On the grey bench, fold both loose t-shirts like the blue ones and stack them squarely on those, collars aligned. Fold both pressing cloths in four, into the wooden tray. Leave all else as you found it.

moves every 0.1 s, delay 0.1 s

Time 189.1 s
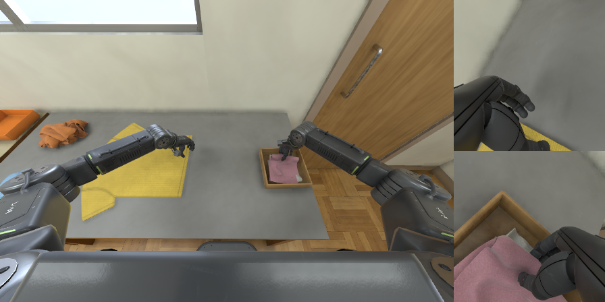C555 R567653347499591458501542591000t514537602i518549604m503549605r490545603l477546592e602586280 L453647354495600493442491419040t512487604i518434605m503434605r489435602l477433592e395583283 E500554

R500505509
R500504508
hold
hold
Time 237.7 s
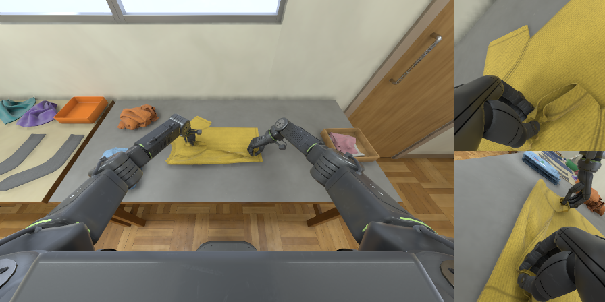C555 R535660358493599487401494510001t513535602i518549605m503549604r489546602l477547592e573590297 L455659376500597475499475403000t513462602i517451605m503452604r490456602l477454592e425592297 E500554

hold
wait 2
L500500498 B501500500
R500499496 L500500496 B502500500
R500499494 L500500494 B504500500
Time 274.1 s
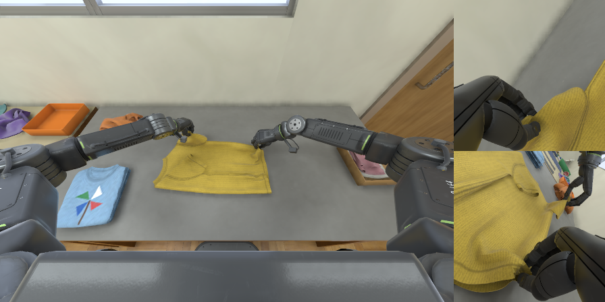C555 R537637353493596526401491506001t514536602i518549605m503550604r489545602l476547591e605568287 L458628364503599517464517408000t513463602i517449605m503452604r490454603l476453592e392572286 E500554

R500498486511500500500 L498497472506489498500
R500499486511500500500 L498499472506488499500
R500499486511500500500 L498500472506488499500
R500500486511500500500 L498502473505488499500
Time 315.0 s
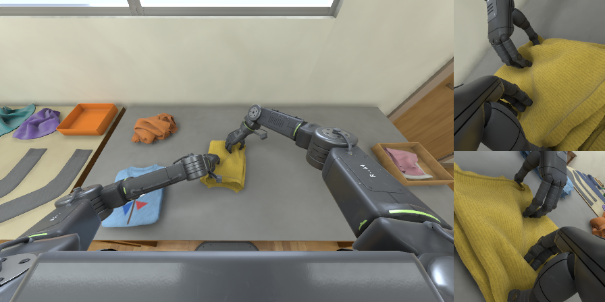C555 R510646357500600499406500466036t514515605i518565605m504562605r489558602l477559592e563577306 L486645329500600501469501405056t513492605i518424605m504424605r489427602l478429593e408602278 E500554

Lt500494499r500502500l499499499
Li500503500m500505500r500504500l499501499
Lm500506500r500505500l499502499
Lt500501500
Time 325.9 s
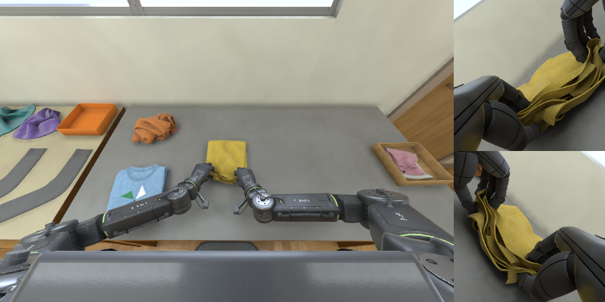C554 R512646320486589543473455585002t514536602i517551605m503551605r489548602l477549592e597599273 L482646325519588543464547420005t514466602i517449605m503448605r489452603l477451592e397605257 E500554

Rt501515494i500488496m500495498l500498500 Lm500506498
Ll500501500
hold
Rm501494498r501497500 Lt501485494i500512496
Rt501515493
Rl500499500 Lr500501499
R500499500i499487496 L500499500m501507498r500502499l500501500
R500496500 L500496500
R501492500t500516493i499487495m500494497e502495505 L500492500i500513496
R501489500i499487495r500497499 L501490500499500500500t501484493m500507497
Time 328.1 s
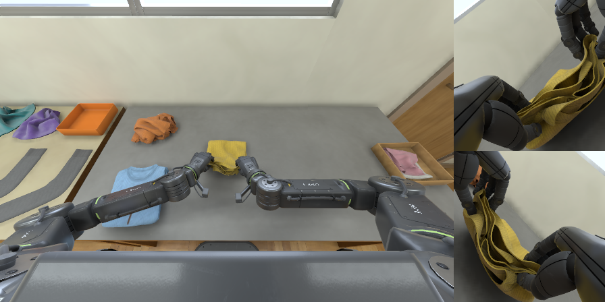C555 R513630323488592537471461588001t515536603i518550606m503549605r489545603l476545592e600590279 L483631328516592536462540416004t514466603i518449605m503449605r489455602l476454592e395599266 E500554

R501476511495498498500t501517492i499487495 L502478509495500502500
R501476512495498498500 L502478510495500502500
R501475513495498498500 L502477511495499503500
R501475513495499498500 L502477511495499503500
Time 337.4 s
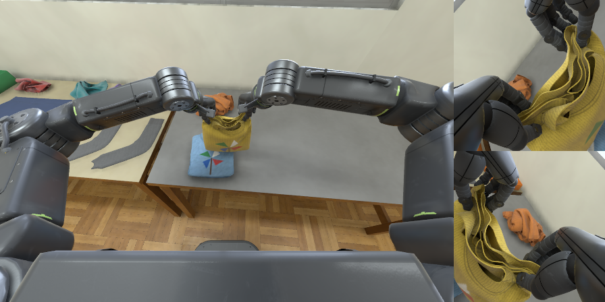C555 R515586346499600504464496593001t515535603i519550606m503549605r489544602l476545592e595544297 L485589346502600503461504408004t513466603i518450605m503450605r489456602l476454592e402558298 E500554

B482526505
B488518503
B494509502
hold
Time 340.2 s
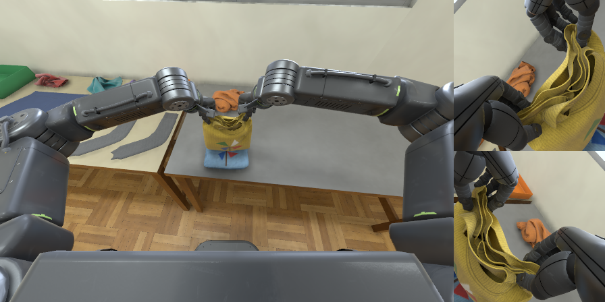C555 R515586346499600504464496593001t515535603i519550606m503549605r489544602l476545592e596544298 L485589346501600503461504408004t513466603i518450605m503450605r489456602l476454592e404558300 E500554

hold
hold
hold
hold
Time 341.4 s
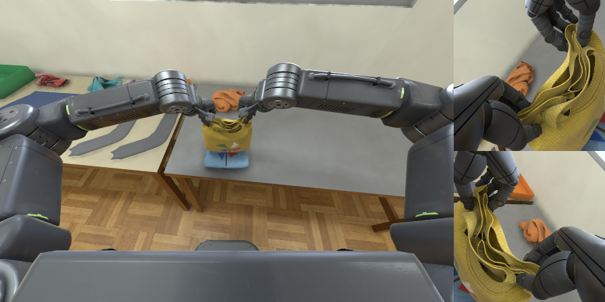C555 R515586342499600504463496593001t515535603i519550606m503549605r489544602l476545592e597544297 L485590342501600503461504408004t513466603i518450605m503450605r489456602l476454592e402555299 E500554

R500503484500498500500 L499502485e495492497
R500503483500498500500 L499502484500501500500e496491497
R500504483499497500500 L499503484500501500500e496492497
R500505481499496500500 L499503483499503500500e495491496
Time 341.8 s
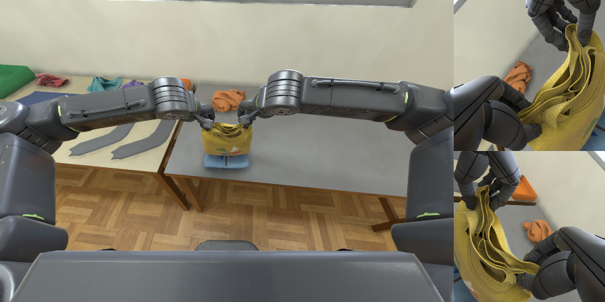C555 R515587337499600504461496592001t515535603i519550606m503549605r489544602l476545592e599545296 L484590337501600504460504409004t513466603i518450605m503450605r489456602l476454592e400552297 E500554

R500507481499495500500 L499505482499504500500e495489496
R500509481499494499500 L500507481499505501500e495487496
R500512483499494499500 L500510481499505501500e497492497
R500515489498495499500 L500512485498505501500e498499498
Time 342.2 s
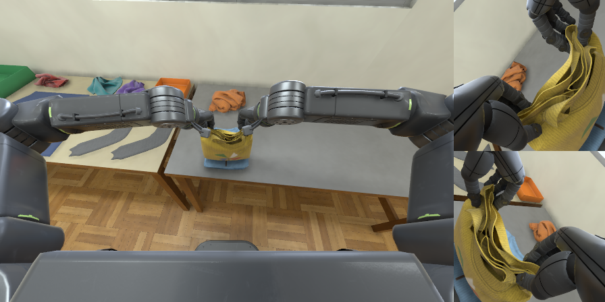C555 R515590331499600503456497590001t515535603i519550606m503549605r489544602l476545592e600546295 L484593333501600503457503410004t513466603i518450605m503450605r489456602l476454592e398549296 E500554

R500518495498497499500 L500514490498504501500e497504499
R500517502497499499500 L500516497498503501500e500508500
R500514507497500499500 L500517502498501501500e502506502
R499509512497501498500 L500514508497500501500e506506504
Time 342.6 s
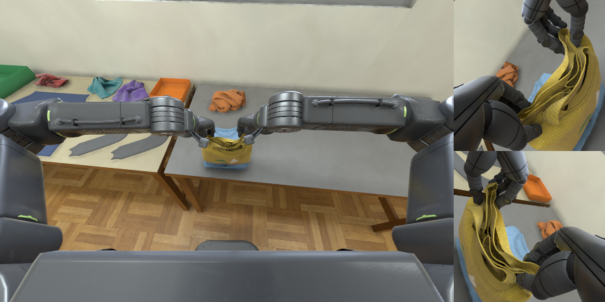C555 R515595329500600500452500588001t515535603i519550606m503549605r489544602l476545592e601548295 L484597329500600501452501412004t514466603i518450605m503450605r489456602l476454592e397549296 E500554

R500506517497502498500 L501510512496499501500e508502506
R500504522496502498500 L500505518496499502500
R500503526496502498500 L500503522496498502500
R499503528496502498500 L500502525496498502500
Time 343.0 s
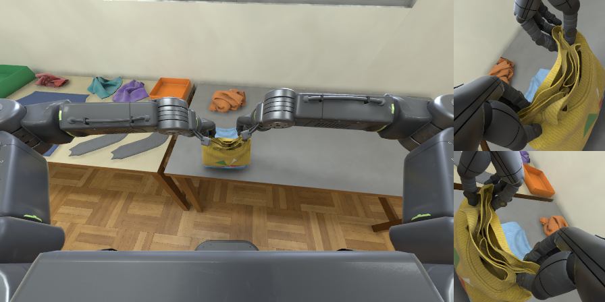C555 R515598336502600495454505589001t515535603i519550606m503549605r489544602l476545592e597549297 L484601334498600496453496412004t514466603i518450605m503450605r489456602l476454592e400550298 E500554

R499503527496502498500 L501503526496498502500
R499504526497502498500 L500504525496498502500
R500506524497501498500 L500505523496498502500
R500508523497501498500 L500506522497498502500
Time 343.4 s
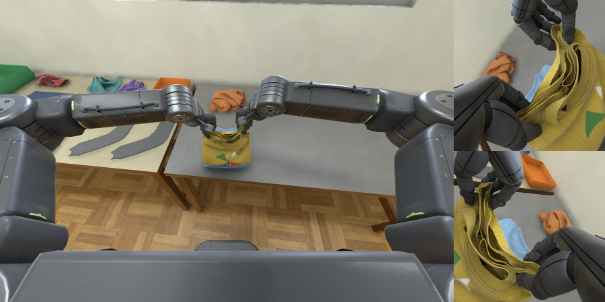C555 R514599345504599490456510589001t515535603i519550606m503549605r489544602l476545592e593549300 L484602342496600491455490411004t514466603i518450605m503450605r489456602l476454592e404550300 E500554

R500510523496502498500 L500508522497498502500
R500512522496502498500e484503509 L500509522497498502500
R500513522497502498500e483503509 L500511521496498502500
R500513520497502498500 L500512520496498502500
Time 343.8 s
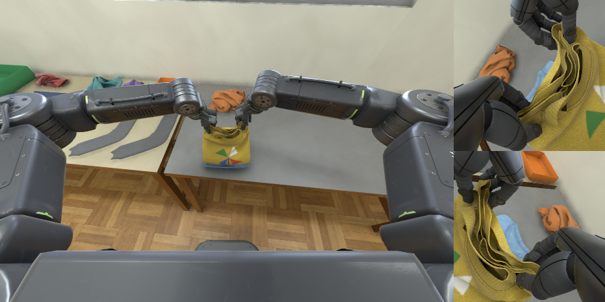C555 R515603352506599485458516589001t515535603i519550606m503549605r489544602l476545592e588551303 L484605350494599486457485411004t513466603i518450605m503450605r489456602l476454592e408551303 E500554

R500514519497502498500 L500513518496499502500
R499515518497502498500 L500514518497499502500
R500515518497502498500 L500514517497498502500
R500516517497502498500 L500515516497498502500
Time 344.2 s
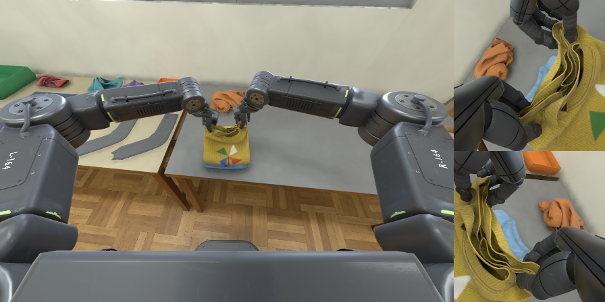C555 R515608358508598481460520589001t515535603i519550606m503549605r489544602l476545592e584553305 L484610355492598482459480411004t513466603i518450605m503450605r489456602l476454592e412553305 E500554

R500517516496501498500 L500515516496498502500
R500518515496501498500 L500515515496498502500
R499517515497501498500 L500516514497498502500
R500517513497502498500 L500517512497498502500
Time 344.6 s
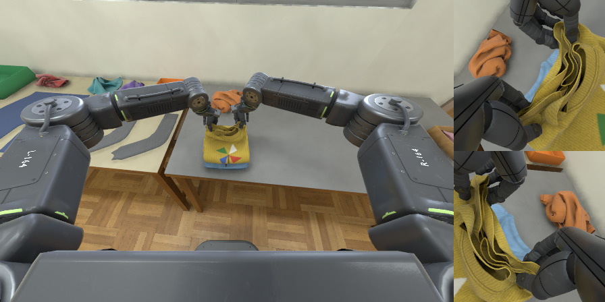C555 R515614364510597476462526589001t515535603i519550605m503549605r489544602l476545592e579556307 L484615361490597477461475411004t513466603i518450605m503450605r489456602l476454592e417556307 E500554

R500518512497502499500 L501517511497499501500
R500517510498502499500 L500516510497499501500
R500517509498502499500 L500516509498499501500
R500517508 L500516508498498501500
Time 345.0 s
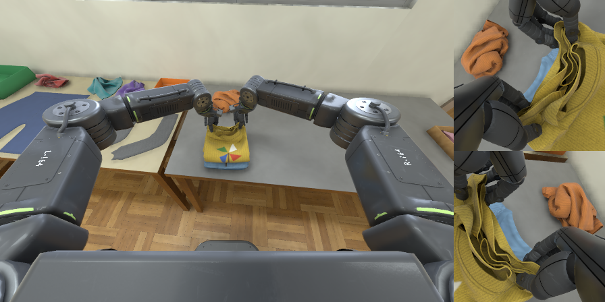C555 R515621369511595472464530588001t515535603i519550605m503549605r489544602l476545592e572560308 L484622365489596472463470412004t513466603i518450605m503450605r489456602l476454592e424560309 E500554

R500517507498501499500 L500515507498498501500
R500517507498501499500 L500515506
R500517506 L500515505499499501500
R500515505499501499500 L500515505499499501500
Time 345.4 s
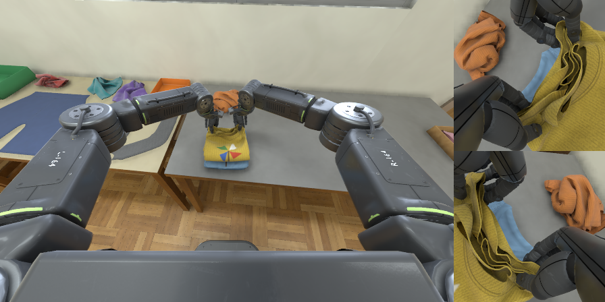C555 R515626371511595470466532588001t515535603i519550605m503549605r489544602l476545592e568562309 L484626368489595470465468412004t513466603i518450605m503450605r489456602l476454592e427562309 E500554

R500515504499501499500 L500514504498499501500
R500514503 L500513503499499501500
R500513503500501499500 L500512503
R500512502 L500511503
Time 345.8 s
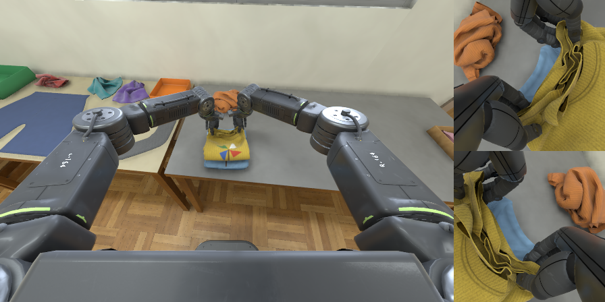C555 R515632373512594468467534588001t515535603i519550605m503549605r489544602l476545592e563566309 L484632370488594468467466412004t513466603i518450605m503450605r489456602l476454592e431565310 E500554

R500511501 L500510502500499500500
R500510501 L500510501
R500508501 L500509500
R500506500500501500500
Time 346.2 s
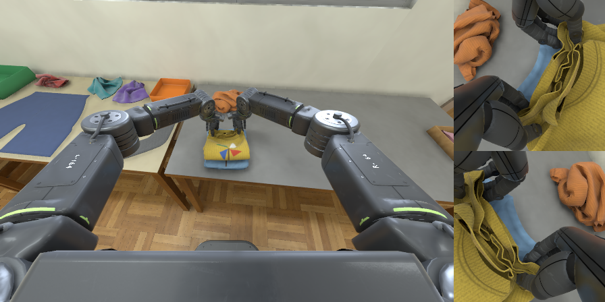C555 R515635374512594468468534588001t515535603i519550605m503549605r489544602l476545592e561568309 L484635371488594468467466412004t513466603i518450605m503450605r489456602l476454592e433567310 E500554

hold
hold
hold
hold
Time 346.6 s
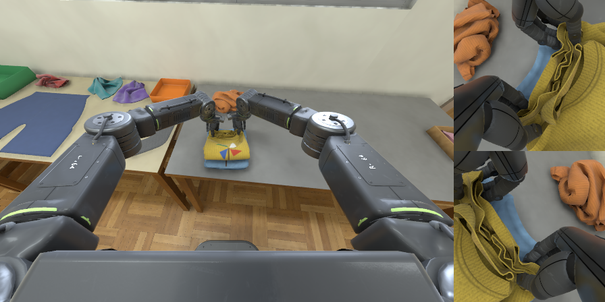C555 R514636375512594468468534588001t515535603i519550605m503549605r489544602l476545592e560569309 L484636371488594468467466412004t513466603i518450605m503450605r489456602l476454592e433568310 E500554

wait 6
R501500498
R501497497501500500500 L499499498
R501494496501499501500e507495502 L499495497501500500500
R500490495 L499491495
R501487494501499501500 L499488493502501500500
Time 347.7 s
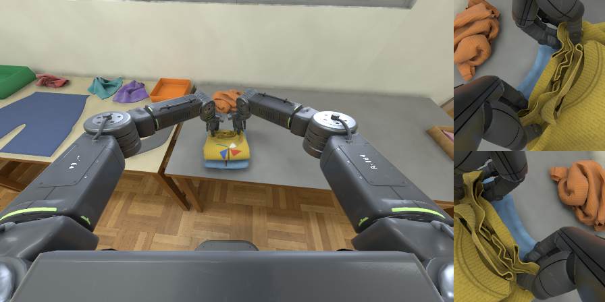C555 R514635374511594468468534589001t515535603i519550605m503549605r489544602l476545592e562567309 L484635371488594468467466412004t513466603i518450605m503450605r489456602l476454592e432567310 E500554

R500483492502499501500 L499485492502501499500
R500482491 L499484491502501499500
R499481490502499501500 L500483491502501499500
R499481490502499501500 L499482490502501499500
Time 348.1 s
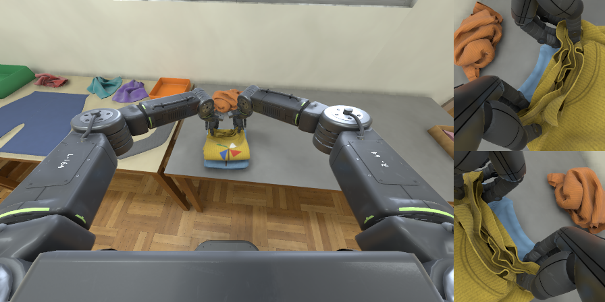C555 R514630372511595470467532589001t515535603i519550605m503549605r489544602l476545592e566564309 L484631369489595470466468411004t513466603i518450605m503450605r489456602l476454592e428565309 E500554

R499480489503498501500 L499481489502502499500
R500479488503499501500 L499480488503502499500
R500479486503499501500 L499480487504502499500e485488497
R500478484503499502500 L499479486504501498500
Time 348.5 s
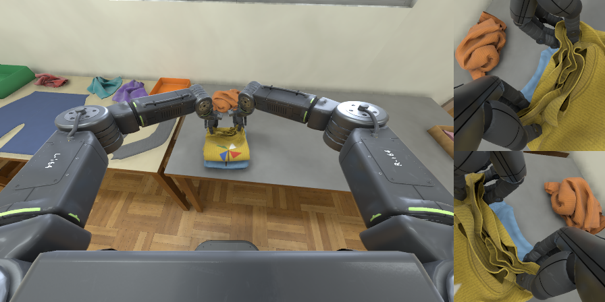C555 R514624369510596473465529589001t515535603i519550605m503549605r489544602l476545592e571561308 L484625366489596473465471411004t513466603i518450605m503450605r489456602l476454592e423562308 E500554

R500478482504498502500e518487496 L499479484504501498500
R500478481504498502500 L500478483504501498500
R501478480504498502500 L500478482505502498500
R501478479504499502500 L500479482505502498500
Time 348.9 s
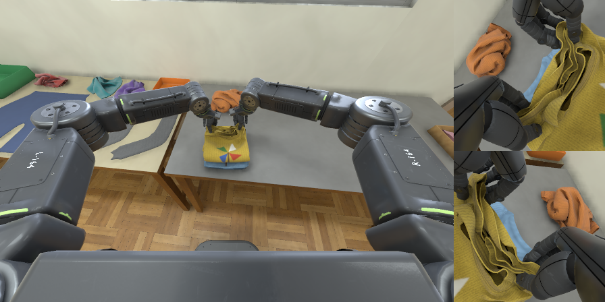C555 R514616364509597479463523590001t515535603i519550606m503549605r489544602l476545592e579556306 L483618361491597479463477410004t513466603i518450605m503450605r489456602l476454592e416557306 E500554

R501478478505499502500 L500479481505502497500
R500479477505499502500 L500479480505502497500
R501480476505498502500 L500480479505502498500
R501480476504498502500 L500481479504502498500
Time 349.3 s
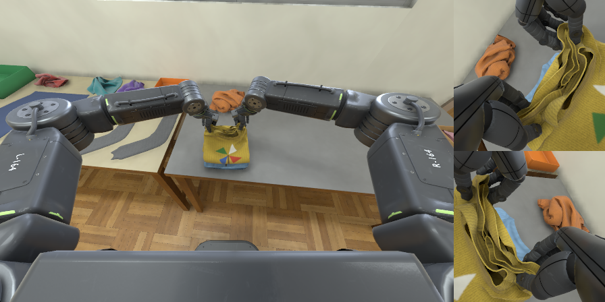C555 R514610358507598484462517591001t515535603i519550606m503549605r489544602l476545592e584553304 L483612356493599485460483410004t513466603i518450605m503450605r489456602l476454592e411555304 E500554

R501479476504498502500 L500481478504502498500
R500479476504497502500 L500481478504502498500
R500480476504497502500 L500482477504503498500
R500480476503497502500 L500484477504503498500
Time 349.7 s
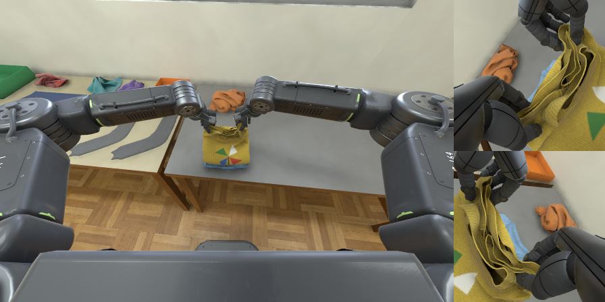C555 R514604351505599490459512591001t515536603i519550606m503549605r489544602l476545592e590551302 L484605349495599490458489410004t513466603i518450605m503450605r489456602l476454592e406553302 E500554

R501482476503497502500e513492492 L500486476503503498500
R501485476503497502500e512491492 L500489476503502498500
R500489476503497502500 L500492477503502499500e492497494
R500493476503498502500 L500495477502502499500e492498494
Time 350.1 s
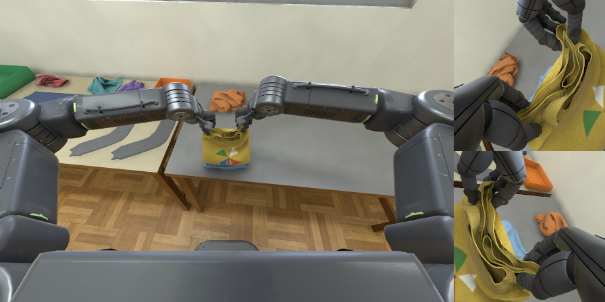C555 R514598343503600494456507589001t515536603i519550606m503549605r489544602l476545592e595548299 L483601342498600495455494411004t514466603i518450605m503450605r489456602l476454592e402552299 E500554

R500496477 L500497479e495496496
R501499478501499500500 L500500479
R500500479500499500500 L500500480500501500500
R500499480 L500500481
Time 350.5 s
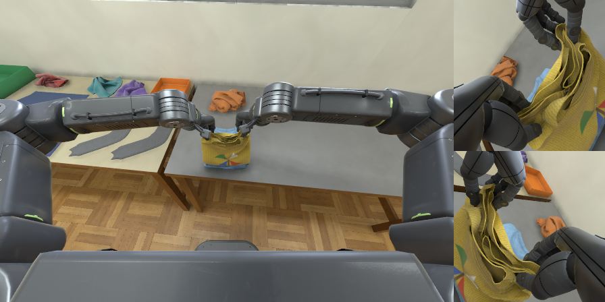C555 R514596335502600497454503589001t515536603i519550606m503549605r489544602l476545592e598547297 L483599335498600497453497412004t514466603i518450605m503450605r489456602l476454592e399551297 E500554

R500500481500499500500 L500500482500502500500
R500500482 L500500483
R500501484500499500500 L501500485
R500501486 L501500487
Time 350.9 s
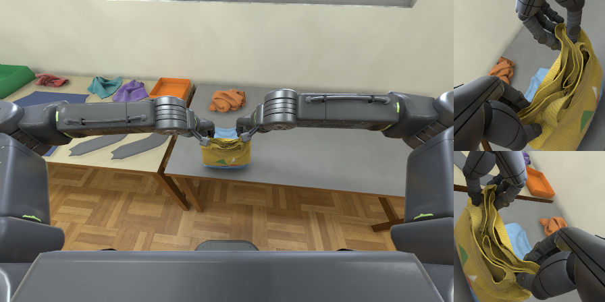C555 R514596329502600498453503588001t515536603i519550606m503549605r489544602l476545592e599547296 L483599329498600497452497412004t514466603i518450605m503450605r489456602l476454592e398551296 E500554

R500500491499499500500
L500500495
hold
R500500498
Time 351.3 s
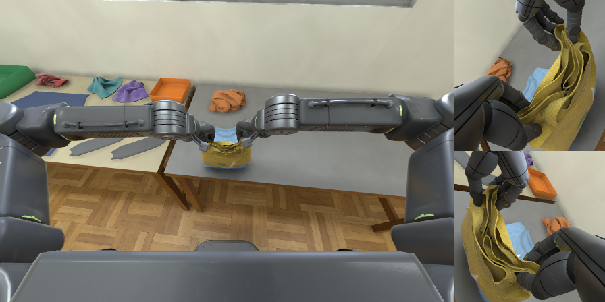C555 R514596327502600497452503588001t515536603i519550606m503549605r489544602l476545592e600547295 L483600327498600497452496412004t514466603i518450605m503450605r489456602l476454592e398551296 E500554

hold
hold
hold
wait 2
R500494499501500500500 L500495499
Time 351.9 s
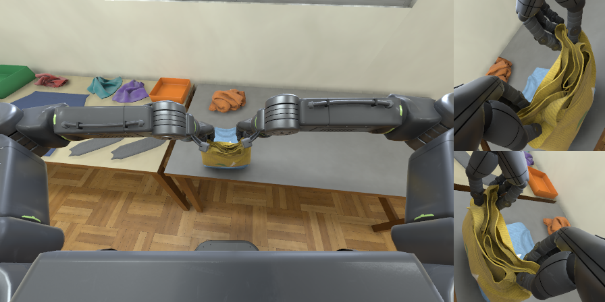C555 R514596326502600497452504588001t515536603i519550606m503549605r489544602l476545592e600548295 L483600327498600497452496412004t514466603i518450605m503450605r489456602l476454592e398551296 E500554

R500489499 L500490498501501499500
R500485497502499501500 L500485497
R500483496 L500483495502501499500
R501485494502498501500 L500485494502501499500
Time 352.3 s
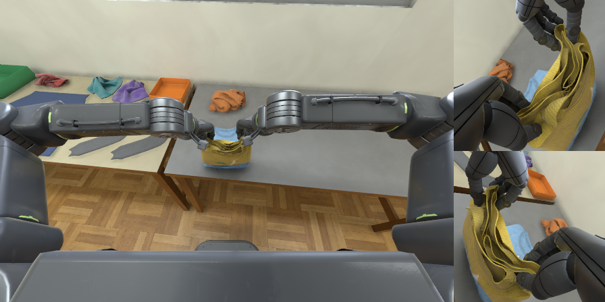C555 R514593326501600498452502588001t515536603i519550606m503549605r489544602l476545592e600546295 L483597326499600498451497413004t514466603i518450605m503450605r489456602l476454592e397550295 E500554

R501487493502498501500 L500487493502501499500
R501492491502498501500 L500492491502502499500
R500496489503498502500 L500496489503502499500
R500499488 L500499488503502498500
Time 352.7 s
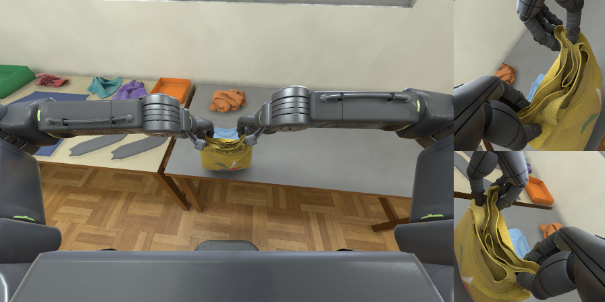C555 R514589324500600500450500587001t515536603i519550606m503549605r489544602l476545592e601545294 L483593324500600500450500414004t514466603i518450605m503450605r489456602l476454592e396549295 E500554

R500501488503499502500 L500501488
R500501491 L500501491502501499500
hold
hold
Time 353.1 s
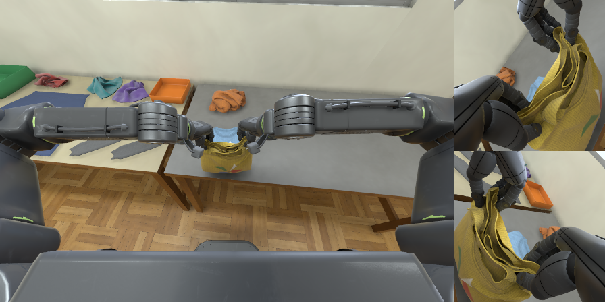C555 R514590321498600503449496586001t515536603i519550606m503549605r489544602l476545592e603546293 L484593321502600503448503414004t514466603i518450605m503450605r489456602l476454592e395550294 E500554

hold
hold
hold
hold
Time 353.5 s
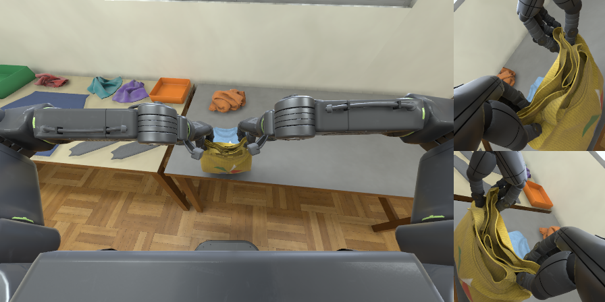C555 R514590321498600503449496586001t515536603i519550606m503549605r489544602l476545592e603546293 L484593321502600503448504414004t514466603i518450605m503450605r489456602l476454592e395550293 E500554

hold
R500502500 L500503500
R500506501 L500506501
R500509503499500499500 L500509503499500500500
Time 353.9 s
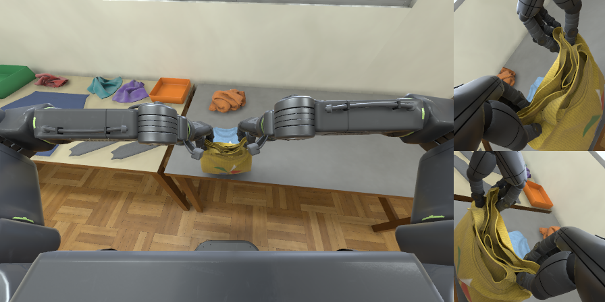C555 R514590321498600503449496586001t515536603i519550606m503549605r489544602l476545592e603546293 L483594321502600503448504415004t514466603i518450605m503450605r489456602l476454592e395550293 E500554

R500510504 L500509504e501500501
R500508506499500499500 L500508505499500501500e502500502
R500506507499500499500 L500506506499500501500
R500503509498500499500 L500504508
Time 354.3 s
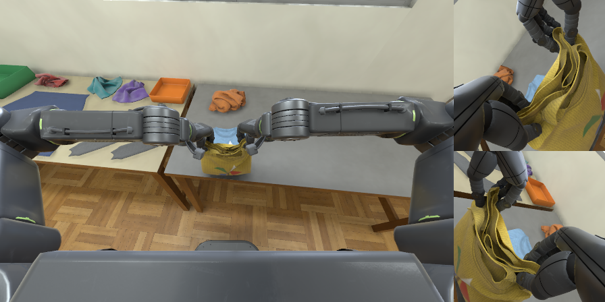C555 R514593323499600502449498586001t515536603i519550606m503549605r489544602l476545592e602548293 L484597323501600502448502415004t514466603i518450605m503450605r489456602l476454592e395551294 E500554

R500502512 L500502511498499501500
R500500515498501499500 L500500513498499501500
R500500517498501499500 L500499516498499501500
R500499518498501498500 L500499517498499501500
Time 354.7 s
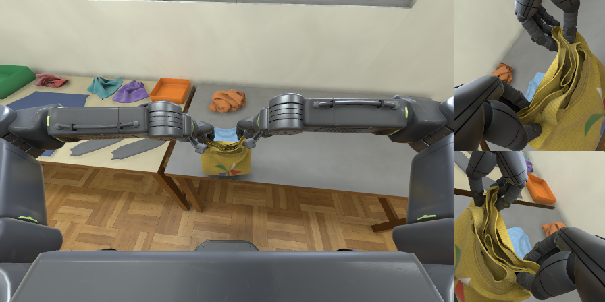C555 R514595328500600499450501586001t515536603i519550606m503549605r489544602l476545592e601548295 L483598327500600499449499414004t514466603i518450605m503450605r489456602l476454592e396551295 E500554

R500500519498501498500 L500500518498499502500
R500500519498501498500 L500500518498499502500
R499500520497502498500e491497507 L500500519497499502500
R499501521497502498500e491495507 L500500519497499502500
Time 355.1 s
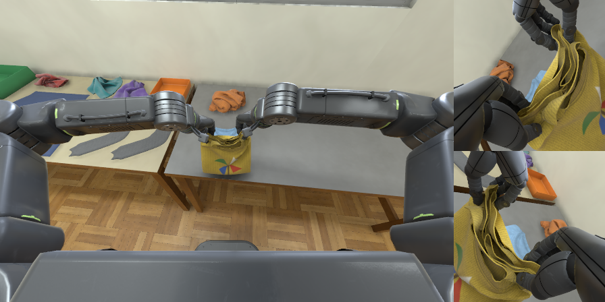C555 R514595334502600496450504587001t515536603i519550606m503549605r489544602l476545592e599548296 L483598333498600497450496414004t514466603i518450605m503450605r489456602l476454592e398551296 E500554

R500501521497502498500 L500501520497498502500
R499502521497501498500 L500501520497498502500
R500502522497501498500 L500502520497498502500
R500503522497502498500 L501502520497498502500
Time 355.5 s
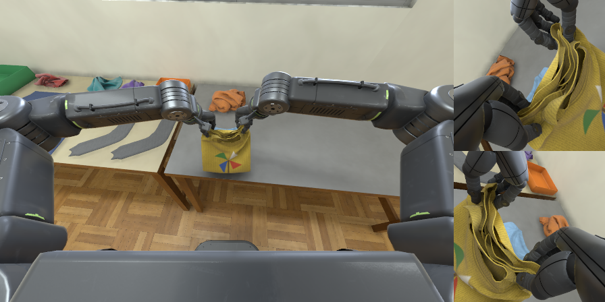C555 R514595341505600492452509587001t515536603i519550606m503549605r489544602l476545592e595546298 L483599340496600492452491413004t514466603i518450605m503450605r489456602l476454592e401550299 E500554

R500504522497502498500 L501503521497498502500e512497509
R499505521497502498500 L500504521496498502500
R499507522496502498500 L500506521496498502500
R500509522496503498500 L500508520496498502500
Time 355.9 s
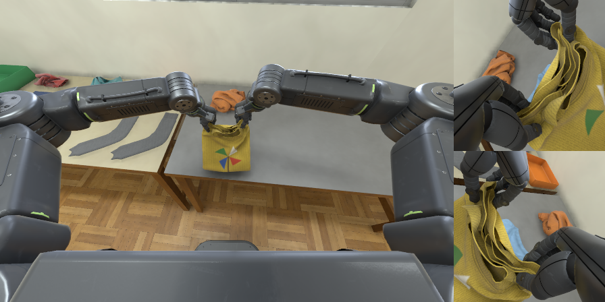C555 R514597348507599487454514588001t515536603i519550606m503549605r489544602l476545592e591547301 L484600347494599488454486412004t514466603i518450605m503450605r489456602l476454592e405550301 E500554

R500510522496503498500 L500510520497497502500
R500512520497503498500 L500511520497497502500
R500513520497502498500 L500512519497497502500
R500514519497502498500 L500512518496498502500
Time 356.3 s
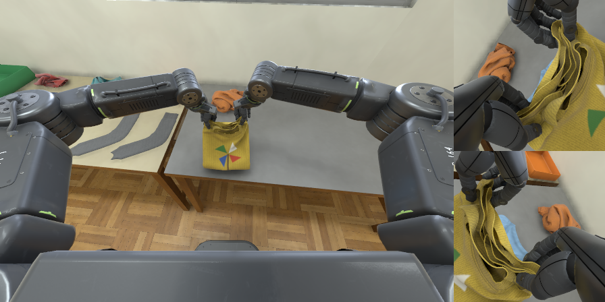C555 R514601356508598482457520588001t515536603i519550606m503549605r489544602l476545592e586548304 L484603354492598483457481412004t514466603i518450605m503450605r489456602l476454592e410551304 E500554

R500514519497502498500 L500513518496498502500
R500515518497502498500 L500514517497498502500
R499515517497502499500 L500514516497498501500
R500516516497502499500 L500515515498498501500
